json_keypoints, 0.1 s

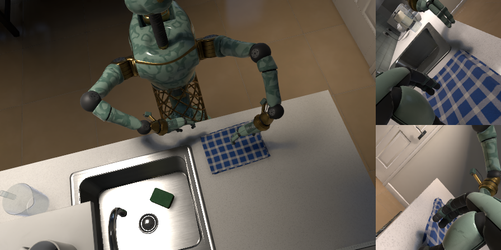R 323 8 981, -1 35 -94, -3 94 35, 39, tips 12 13 104, 18 65 105, 4 65 105. L 427 222 984, 3 -7 -100, -11 99 -7, 76, tips 13 5 105, 18 -84 106, 3 -83 105. Camera 874 36 2182, -42 -1 -91, 21 97 -11
{"right": {"points": [323.9, -33.6, 1093.3, 323.7, -20.1, 970.5, 322.0, 35.7, 991.0], "thumb": [12.3, 13.4, 104.3], "index": [17.7, 65.4, 104.9], "middle": [3.6, 65.5, 105.2]}, "left": {"points": [423.5, 230.5, 1103.3, 421.8, 269.6, 980.1, 432.2, 174.5, 987.1], "thumb": [12.8, 5.2, 104.7], "index": [17.7, -83.5, 105.6], "middle": [3.5, -83.2, 105.2]}}

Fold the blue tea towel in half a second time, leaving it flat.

{"right": {"points": [319.6, -44.0, 1087.1, 318.4, -30.9, 964.2, 313.6, 25.0, 984.7], "thumb": [12.4, 13.2, 104.3], "index": [17.6, 65.5, 104.9], "middle": [3.6, 65.5, 105.1]}, "left": {"points": [428.9, 197.9, 1088.7, 426.2, 244.2, 968.0, 432.0, 148.3, 969.4], "thumb": [12.9, 5.2, 104.7], "index": [17.6, -83.5, 105.6], "middle": [3.5, -83.5, 105.2]}}
